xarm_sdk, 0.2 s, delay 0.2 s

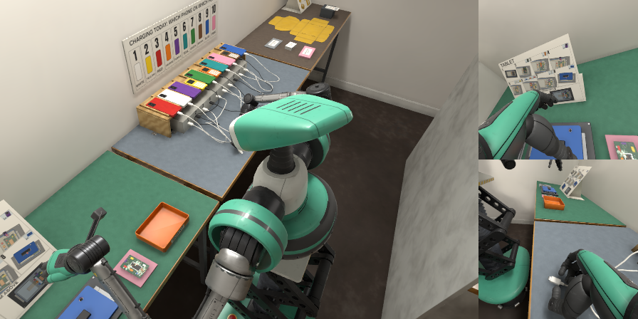R 337 -395 26, -37 19 -91, 47 88 0, 11, tips 17 29 107, 17 66 108, 6 43 74, -10 40 66, -21 39 60. L 436 428 203, 7 -16 -98, -91 -42 0, 96, tips 15 12 123, 21 -106 124, 4 -106 125, -13 -107 122, -28 -104 102. Base. Camera -68 575 1014, 27 -64 -72, -89 -45 6
right.set_servo_cartesian([336.7, -395.0, 25.7, -179.8, -24.5, 151.8])
right.set_gripper_position(98)
right.move_thumb(16.9, 28.5, 106.7)
right.move_index(17.4, 65.8, 107.8)
right.move_middle(6.1, 43.5, 73.9)
right.move_ring(-9.7, 40.5, 65.9)
right.move_little(-21.4, 38.7, 59.6)
left.set_servo_cartesian([435.7, 428.2, 202.9, 179.9, -10.2, -64.9])
left.set_gripper_position(850)
left.move_thumb(15.1, 12.0, 123.1)
left.move_index(21.1, -105.7, 124.2)
left.move_middle(4.0, -106.2, 125.3)
left.move_ring(-12.5, -106.9, 121.5)
left.move_little(-28.1, -104.4, 102.2)
base.move(0.0, 0.0, 0.0)

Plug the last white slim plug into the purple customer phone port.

right.set_servo_cartesian([337.3, -391.8, 21.4, -179.7, -24.6, 151.6])
right.set_gripper_position(57)
right.move_thumb(17.9, 32.5, 104.7)
right.move_index(18.4, 61.8, 105.8)
right.move_middle(6.1, 43.5, 71.9)
right.move_ring(-9.7, 40.5, 63.9)
right.move_little(-21.4, 39.7, 57.6)
left.set_servo_cartesian([435.8, 428.1, 202.9, 179.9, -10.2, -64.9])
